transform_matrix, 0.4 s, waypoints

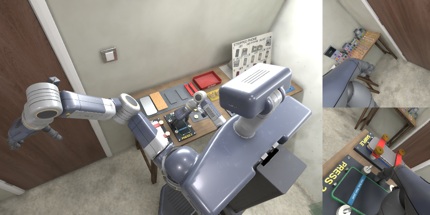R 382 -119 888, 3 0 -100, 21 98 0, 81, tips 15 -1 124, 23 94 125, 6 94 125, -10 40 61, -22 41 56. L 423 528 1367, 0 0 -100, -59 -80 0, 96, tips 15 12 123, 21 -106 124, 4 -106 125, -13 -107 122, -28 -104 102. Base. Camera -26 409 1919, 45 -39 -80, -62 -79 4
right matrix: -0.978 0.209 0.029 0.382 0.209 0.978 -0.004 -0.119 -0.029 0.002 -1.000 0.888; gripper: 0.081; thumb: 0.015 -0.001 0.124; index: 0.023 0.094 0.125; middle: 0.006 0.094 0.125; ring: -0.010 0.040 0.061; little: -0.022 0.041 0.056
left matrix: 0.805 -0.593 -0.001 0.423 -0.593 -0.805 -0.002 0.528 0.001 0.002 -1.000 1.367; gripper: 0.096; thumb: 0.015 0.012 0.123; index: 0.021 -0.106 0.124; middle: 0.004 -0.106 0.125; ring: -0.013 -0.107 0.122; little: -0.028 -0.104 0.102
base: 0.000 0.000 0.000

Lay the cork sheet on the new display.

right matrix: -0.978 0.209 0.030 0.382 0.209 0.978 -0.003 -0.120 -0.030 0.003 -1.000 0.902; gripper: 0.084; thumb: 0.015 -0.003 0.124; index: 0.023 0.096 0.125; middle: 0.006 0.096 0.125; ring: -0.010 0.040 0.065; little: -0.022 0.041 0.058
